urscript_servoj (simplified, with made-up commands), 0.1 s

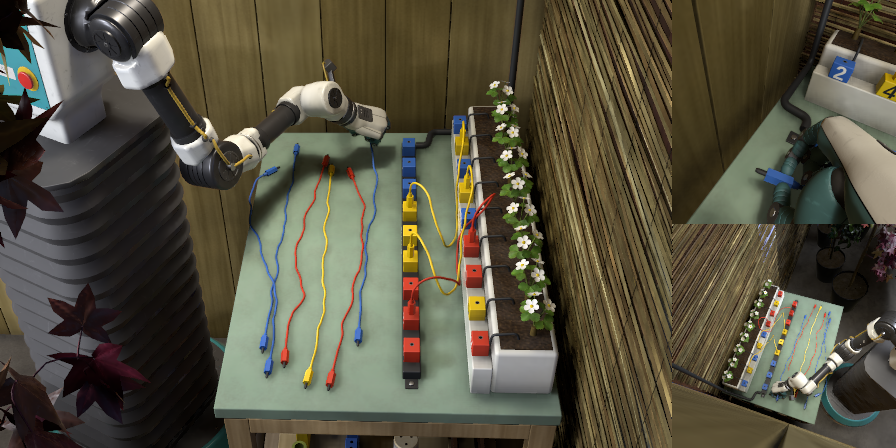R joints 8 13 82 -9 -51 71, 528 -365 44, 36 24 -90, 55 -84 0, 2, tips 18 34 106, 19 57 108, 6 45 63, -10 43 56, -22 42 51. Torso joints 439. Base. Camera -976 -1198 1242, 65 40 -65, 50 -86 -4
servoj([0.1478, 0.2263, 1.4319, -0.1646, -0.8960, 1.2450])
rq_move(251)
set_thumb([0.018, 0.034, 0.106])
set_index([0.019, 0.057, 0.108])
set_middle([0.006, 0.045, 0.063])
set_ring([-0.010, 0.043, 0.056])
set_little([-0.022, 0.042, 0.051])
set_torso([0.439])
set_base([0.000, 0.000, 0.0000])

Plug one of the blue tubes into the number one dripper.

servoj([0.1575, 0.2313, 1.4818, -0.1857, -0.9803, 1.1643])
rq_move(255)
set_thumb([0.019, 0.044, 0.101])
set_index([0.021, 0.047, 0.102])
set_middle([0.006, 0.044, 0.063])
